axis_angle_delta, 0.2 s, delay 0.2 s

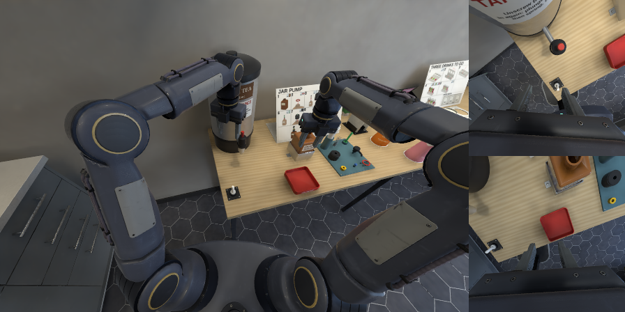R 480 -249 249, -1 0 -100, 0 -100 0, 43. L 495 51 277, 0 1 -100, -36 -93 0, 58. Base. Camera 51 4 671, 64 4 -77, 6 -100 0

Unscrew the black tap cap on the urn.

right position: 1.5 -0.7 -1.5; rotation: -0.74 -0.66 0.11 0.5; gripper: 3.2
left position: 4.7 -5.1 -2.5; rotation: -0.01 -0.01 -1.00 15.3
base: 0.0 0.0 0.0
